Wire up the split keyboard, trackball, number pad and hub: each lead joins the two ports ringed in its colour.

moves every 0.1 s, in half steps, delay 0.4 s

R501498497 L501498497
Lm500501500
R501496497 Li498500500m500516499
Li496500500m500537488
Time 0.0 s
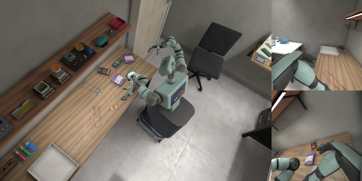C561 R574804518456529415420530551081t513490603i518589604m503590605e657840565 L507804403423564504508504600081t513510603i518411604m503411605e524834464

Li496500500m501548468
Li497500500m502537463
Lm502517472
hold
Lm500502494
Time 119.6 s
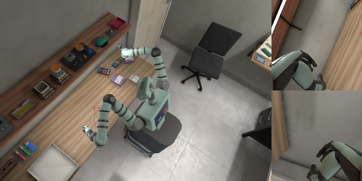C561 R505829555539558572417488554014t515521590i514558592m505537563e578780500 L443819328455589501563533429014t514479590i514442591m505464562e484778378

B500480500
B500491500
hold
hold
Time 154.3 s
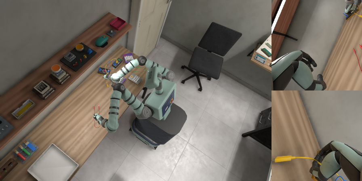C561 R464867474498595532406487532000t515531591i516543592m506537553e548801488 L458819350455589501563533429014t514479590i514442591m505464562e500779400

R502534511488498500500
R508538509493500500500
R513538509496500500500
R514534508
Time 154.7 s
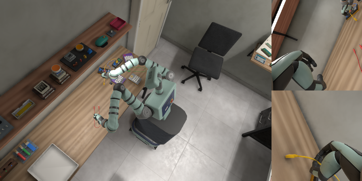C561 R460865474498598521406491532000t515531591i516543592m506537553e548802490 L458819350455589501563533429014t514479590i514442591m505464562e500779400

R514528508
R511522507
R508512505
hold
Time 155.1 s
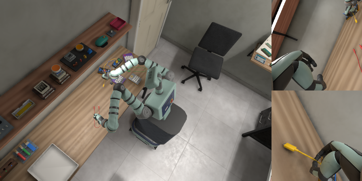C561 R461873476498599516405493532000t515531591i516543592m506537553e548807494 L458819350455589501563533429014t514479590i514442591m505464562e500779400

hold
hold
R503498501t500506497i501494496
R503502501t500500499i500503499m500500503
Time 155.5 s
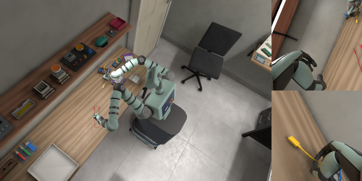C561 R463878477498599516405493532000t515531591i516543592m506537553e548809496 L458819350455589501563533429014t514479590i514442591m505464562e500779400

R503502501t499492501i498512500m500499508
R503498501498500501500t499489500i498515500m499500507
R504486500490500504500t500489501i498514501m499500505
R504476500482500504500t500494500i499507500
R506474499475498506500t500498500m500500502
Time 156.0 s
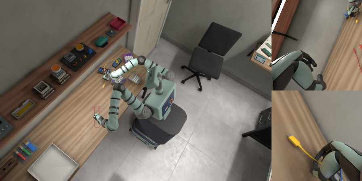C561 R463879477498599516405493532000t515531590i516544591m506537555e548810496 L458819350455589501563533429014t514479590i514442591m505464562e500779400

R506478499471498506500
R505484497467498507500
R505486497465498508500
R507488496468498509500
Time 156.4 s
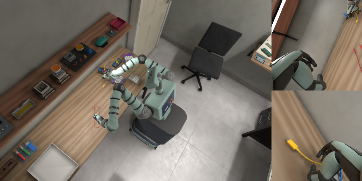C561 R463876476496600506405494532015t514520591i514559592m505537561e549809499 L458819350455589501563533429014t514479590i514442591m505464562e500779400

R507488496468498509500
R507490493468498509500
R509492492467498507500
R509494487465498508500
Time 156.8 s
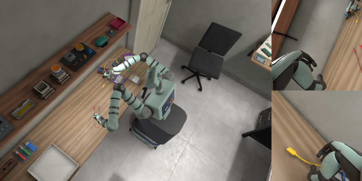C561 R463873475490598482405496532015t514520591i514559591m505537562e554812508 L458819350455589501563533429014t514479590i514442591m505464562e500779400

R509494485468498509500
R510494482476498508500
R511494479484498505500
R508496486
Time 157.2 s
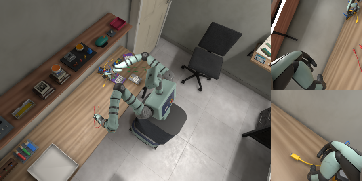C561 R464871472485590458405499531015t514520591i514559591m505537562e558818516 L458819350455589501563533429014t514479590i514442591m505464562e500779400

R504498495497500499500
hold
hold
R496504490t500503500i500497500
